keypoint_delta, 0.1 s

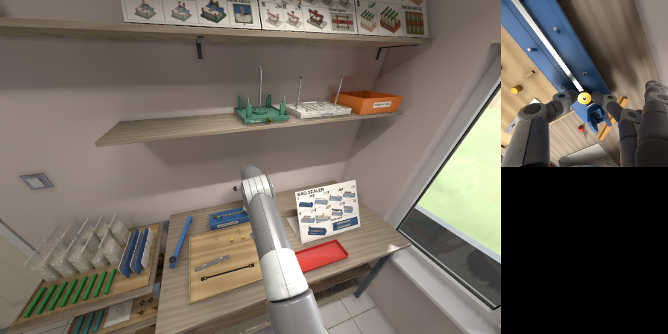R -9 799 780, -1 100 0, 32 0 95, 23, tips 0 -24 175, 30 111 168, 0 22 177, -30 109 169. Base. Camera 886, 0 53 85, 100 0 0

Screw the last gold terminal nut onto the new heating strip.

R500500500509500503491500498t500501500i500499500m500498499r500500500 B500500500
